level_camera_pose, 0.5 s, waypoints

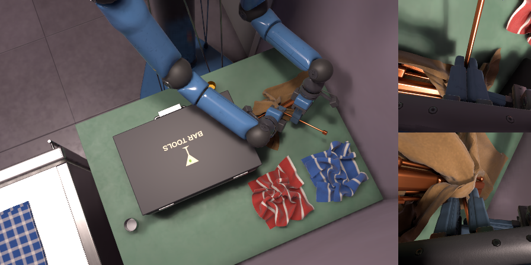R 295 1287 373, 49 69 54, 23 -70 68, 16. L 346 1281 346, -15 87 -46, -57 -46 -68, 5. Base. Camera 1339, 0 97 22, 100 0 0
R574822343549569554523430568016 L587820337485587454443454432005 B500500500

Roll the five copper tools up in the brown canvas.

R571817336542577549520440578022 L586820337484587454443454432001 B501500500
